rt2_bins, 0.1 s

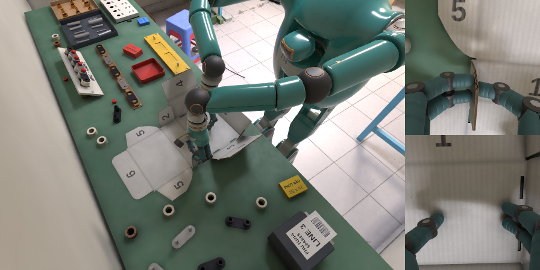R 521 -70 20, 22 1 -98, 8 -100 1, 78, tips 0 -48 146, 12 47 147, -12 48 144. L 635 75 44, 12 12 -99, 7 -99 -12, 1, tips 0 11 130, 12 -7 131, -12 -7 131. Base. Camera 842 424 751, -32 -48 -82, -83 56 -1

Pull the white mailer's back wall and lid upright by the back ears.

0 128 128 128 128 128 128 96 128 128 128 128 128 128 128 128 128 124 128 131 129 125 128 255 128 129 127 128 128 127 128 129 127 128 128 128
